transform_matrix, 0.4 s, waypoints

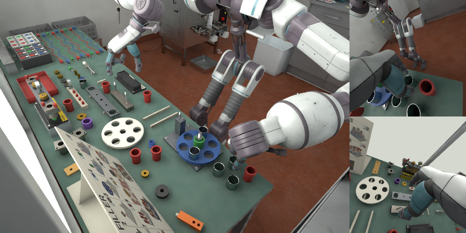R 660 -1 225, 0 -1 -100, 94 -34 0, 61, tips 21 3 153, 21 113 154, 9 55 92. L 506 491 47, 0 0 -100, 70 71 0, 29, tips 21 -24 153, 22 -92 155, 9 -54 92. Base. Camera 1019 753 710, -48 -57 -67, -78 62 3
right matrix: 0.338 0.941 -0.002 0.660 0.941 -0.338 -0.006 -0.001 -0.006 0.000 -1.000 0.225; gripper: 0.061; thumb: 0.021 0.003 0.153; index: 0.021 0.113 0.154; middle: 0.009 0.055 0.092
left matrix: -0.712 0.702 -0.002 0.506 0.702 0.712 0.001 0.491 0.002 -0.001 -1.000 0.047; gripper: 0.029; thumb: 0.021 -0.024 0.153; index: 0.022 -0.092 0.155; middle: 0.009 -0.054 0.092
base: 0.000 0.000 0.000

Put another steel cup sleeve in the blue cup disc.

right matrix: 0.338 0.941 -0.002 0.659 0.941 -0.338 -0.006 -0.001 -0.006 0.000 -1.000 0.225; gripper: 0.060; thumb: 0.022 0.003 0.153; index: 0.021 0.114 0.154; middle: 0.009 0.054 0.092
left matrix: -0.712 0.702 0.000 0.506 0.702 0.712 0.002 0.491 0.001 0.001 -1.000 0.041; gripper: 0.026; thumb: 0.021 -0.028 0.153; index: 0.022 -0.089 0.155
